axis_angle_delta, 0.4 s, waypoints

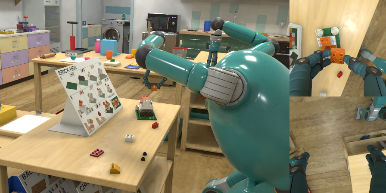R 248 -462 943, 0 0 -100, 0 100 0, 126, tips 0 -75 146, 12 74 147, -12 74 147. L 472 -167 871, 2 -1 -100, -95 -32 -1, 26, tips 0 21 144, 12 -22 146, -12 -22 146. Base. Camera -54 1261 1251, 36 -89 -28, -92 -39 5

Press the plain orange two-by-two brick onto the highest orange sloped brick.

right position: 0.0 0.0 0.0; rotation: -0.97 0.20 -0.11 0.3
left position: -1.2 -4.2 -0.9; rotation: -0.03 -0.13 -0.99 3.7; gripper: 1.2; thumb: 0.0 -1.7 -0.7; index: 0.0 1.3 -0.5; middle: 0.0 1.3 -0.4
base: 0.0 0.0 0.0
